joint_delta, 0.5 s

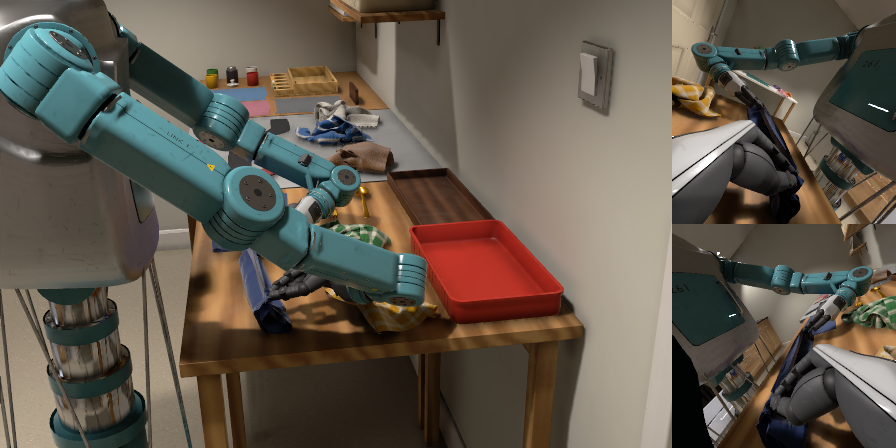R joints 53 11 -55 25 105 -116 -54, 334 -150 53, -95 0 -32, 0 100 0, 0, tips 16 40 122, 17 54 124, 7 45 63. L joints 52 9 -57 28 108 -112 -49, 331 108 54, -95 0 -32, 0 100 0, 0, tips 12 -39 125, 16 -52 126, 6 -45 63. Torso joints 342. Base. Camera 240 -1253 603, 17 92 -37, 98 -19 -3

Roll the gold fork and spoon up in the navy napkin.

R518481480449505496469500t501513495i502486494m500500500 L508490497475495496485501t505477492i504523490m500500500 B500500500
